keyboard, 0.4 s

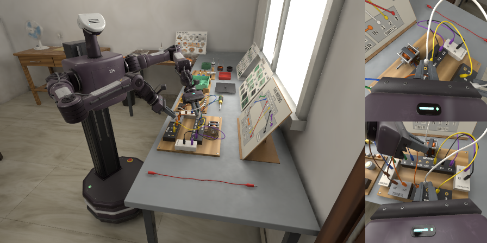R -58 536 986, 70 71 7, 9 0 -100, 10. L 77 536 1001, 29 71 -64, -91 0 -42, 10. Base. Camera 657, -1 50 86, 100 1 0

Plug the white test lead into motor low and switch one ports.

R> f8 x10 L> f8 x10
